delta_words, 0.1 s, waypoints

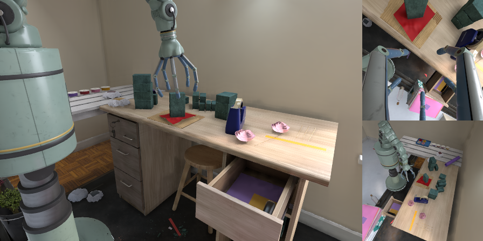R -12 164 811, 17 98 10, 59 -2 -80, 127, tips 0 -70 191, 67 -22 191, 41 57 191, -41 57 191, -67 -22 191. Camera 523, 0 34 94, 100 0 0

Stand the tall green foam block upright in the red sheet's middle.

R right 6 down 17 near 77 ccw 8 tipright 2 close 1t500500500i501500500m500501500r500501500l500500500
